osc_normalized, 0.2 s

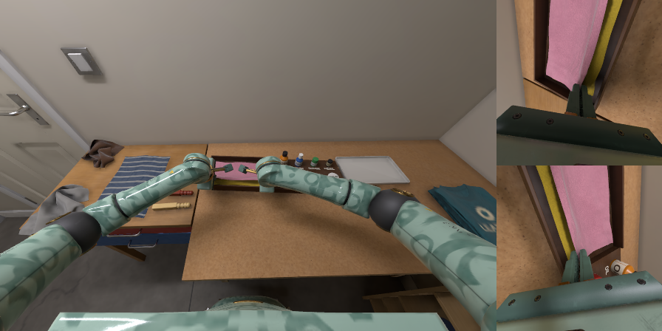R 543 -67 47, 52 -2 -86, 86 -3 52, 5. L 552 145 46, 50 -3 -86, -86 5 -51, 2. Base. Head 0 49. Camera 137 0 592, 66 0 -75, 0 -100 0

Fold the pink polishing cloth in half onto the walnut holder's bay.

[0.002, 0.001, 0.002, 0.000, 0.000, 0.000, 0.67, 0.000, 0.000, 0.000, 0.000, 0.000, 0.000, 0.67, 0.000, 0.000, 0.000, 0.000, 0.000]
